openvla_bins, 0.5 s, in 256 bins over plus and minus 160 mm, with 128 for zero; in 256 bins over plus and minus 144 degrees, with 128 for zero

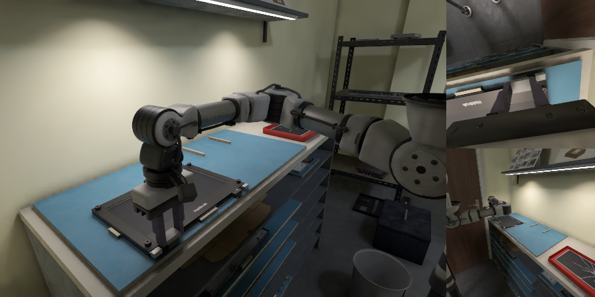R -106 170 496, 1 93 36, -62 29 -73, 35. Base. Camera 376, -2 -93 -36

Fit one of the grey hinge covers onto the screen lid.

128 128 128 128 128 128 116 128 128 128
